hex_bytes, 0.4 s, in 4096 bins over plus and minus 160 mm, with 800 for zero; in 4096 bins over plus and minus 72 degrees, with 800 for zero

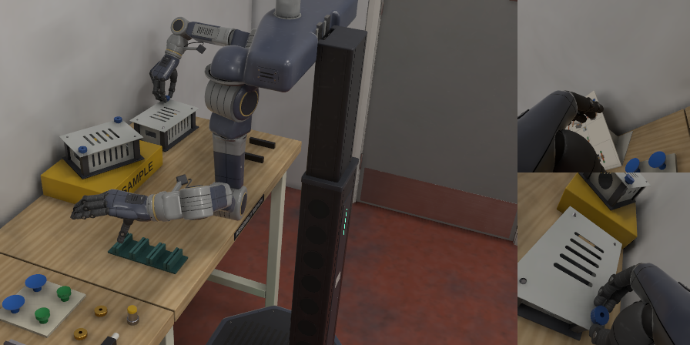R -278 1054 2131, 0 100 0, -57 0 -82, 21, tips 14 30 124, 24 66 125, 6 66 125, -10 43 56, -22 42 51. L -321 932 1234, -64 77 4, 77 64 -4, 96, tips 15 12 123, 21 -106 124, 4 -106 125, -13 -107 122, -28 -104 102. Base. Camera 2009, 2 54 84, 100 -4 0

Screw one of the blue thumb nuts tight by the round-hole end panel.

7FC8077F67FE8026A5C978008008008008008008008008008008008008008008008017FE804800800800000800800800800800800800800800800800800800800800800800800
